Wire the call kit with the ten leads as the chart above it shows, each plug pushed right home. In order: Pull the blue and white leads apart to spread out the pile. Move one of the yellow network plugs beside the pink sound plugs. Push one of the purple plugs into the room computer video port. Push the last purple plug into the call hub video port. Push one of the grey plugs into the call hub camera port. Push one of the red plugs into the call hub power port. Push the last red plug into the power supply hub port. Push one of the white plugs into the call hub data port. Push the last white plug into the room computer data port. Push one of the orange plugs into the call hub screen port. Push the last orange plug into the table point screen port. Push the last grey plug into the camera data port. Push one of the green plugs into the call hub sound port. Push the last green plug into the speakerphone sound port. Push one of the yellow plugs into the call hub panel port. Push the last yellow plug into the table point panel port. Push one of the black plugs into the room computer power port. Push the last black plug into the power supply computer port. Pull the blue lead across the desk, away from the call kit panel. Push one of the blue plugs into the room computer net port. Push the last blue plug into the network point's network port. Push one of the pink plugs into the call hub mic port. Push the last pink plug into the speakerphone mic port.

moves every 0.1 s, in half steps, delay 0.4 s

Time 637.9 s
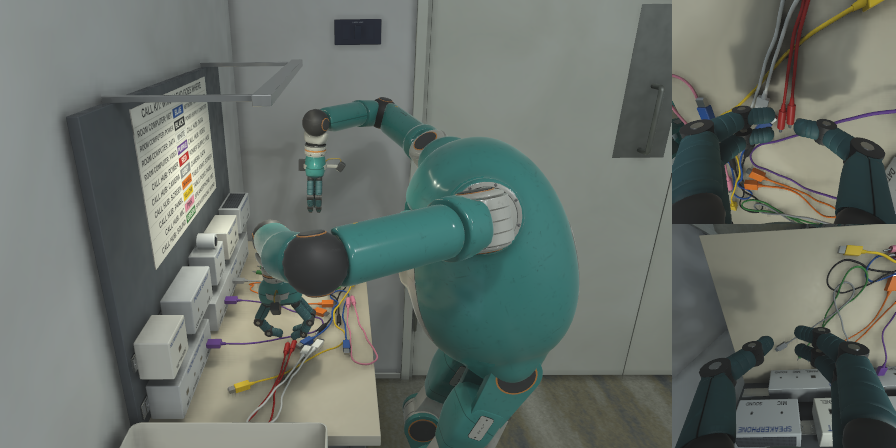C522 R482624596497600501499501400023t500480646i512519646m488519647e533569651 L471658482514599502401514505018t500518630i512483631m488483631e489580415

L504538496
L492526498
L482510500
L478506500e494498510
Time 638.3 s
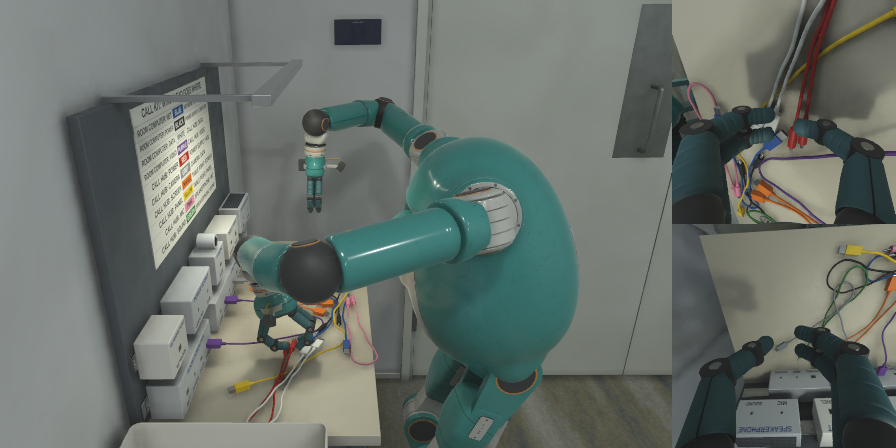C522 R482624596497600501499501400023t500480646i512519646m488519647e533569651 L474664480534594498406534505018t500518630i512483631m488483631e487585418

L474504502t500504504
L474502502t500505504
L476500502500498502500t500506504
L484486500502498512500
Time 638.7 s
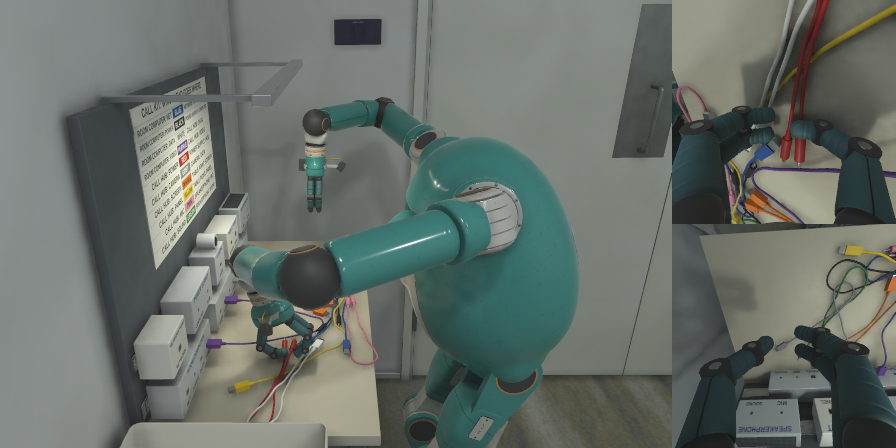C522 R482624595497600501499501400023t500480646i512519646m488519647e533569651 L472667479535594498407535505014t500515627i512483631m488483631e487588420

L492470502504500524500t500506503
L486468510506500530500
L474478518508500532500t500499499
L466486524508500532500t500497498
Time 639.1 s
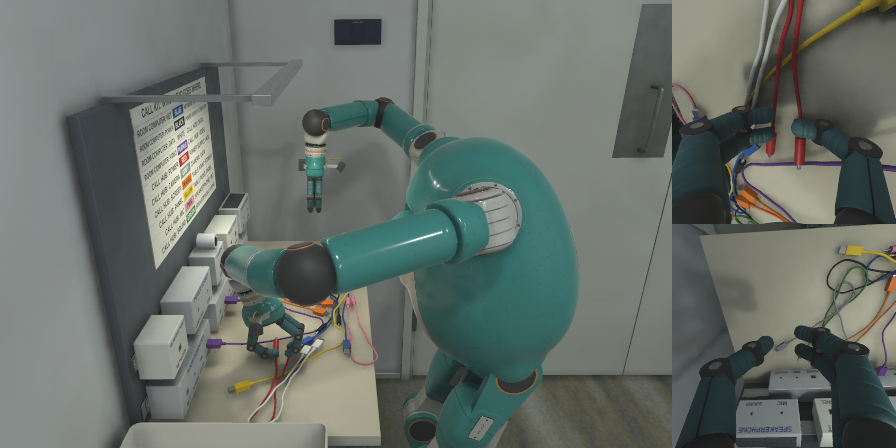C522 R482624596497600501499501400023t500480646i512519646m488519647e533569651 L467667480534594498406534504016t500517629i512483631m488483631e485588422

L466492526506498530500
L478496516504498520500
hold
hold
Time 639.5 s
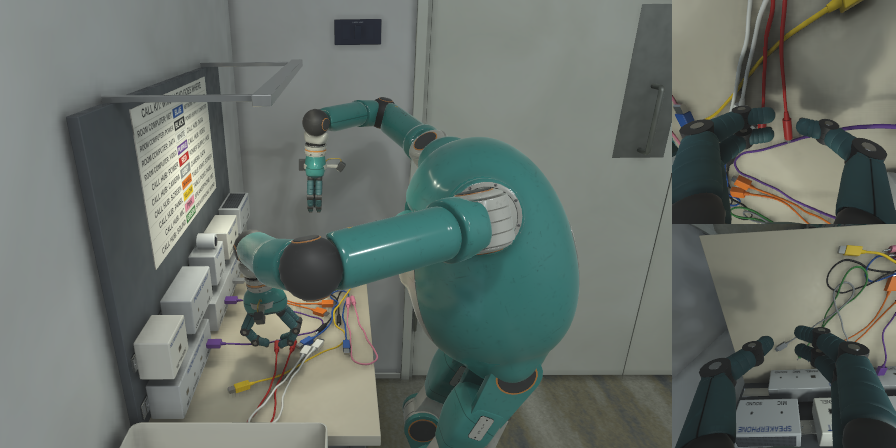C522 R482624596497600501499501400023t500480646i512519646m488519647e533569651 L463662482512599503401512505020t500520631i512483631m488483631e488583418

hold
hold
L504466500500496500500e502474498
L512440502500492500500
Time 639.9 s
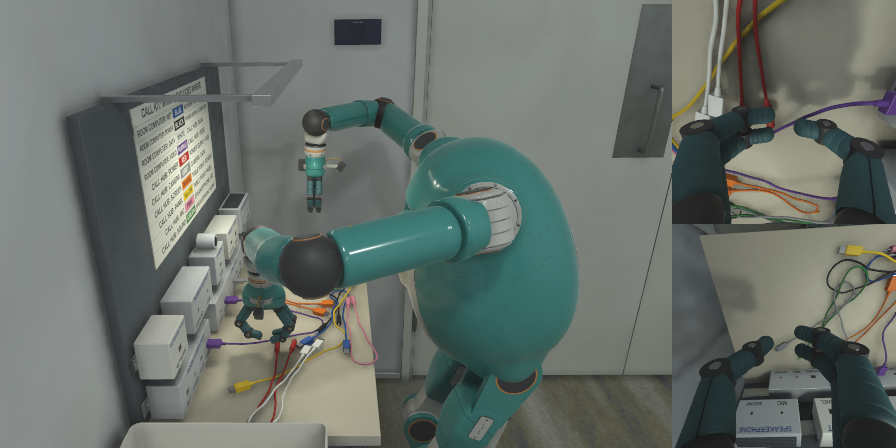C522 R482624596497600501499501400023t500480646i512519646m488519647e533569651 L458661485500600505400500505018t500518629i512483631m488483631e488582417

L522462504500486500500
L532506504500482498500
L524518502
L508506500500496500500
hold
